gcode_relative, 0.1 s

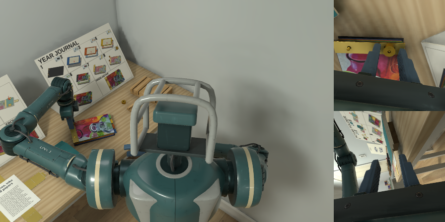R 294 166 65, 0 99 -17, 6 -17 -98, 34. L 468 425 43, 0 0 -100, 99 17 0, 31. Base. Camera -556 30 1071, 73 -1 -68, -1 -100 0

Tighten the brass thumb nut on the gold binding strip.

T2 G91 G1 X0.4 Y0.0 Z0.8 A0.1 B0.2 C11.8 S30.8
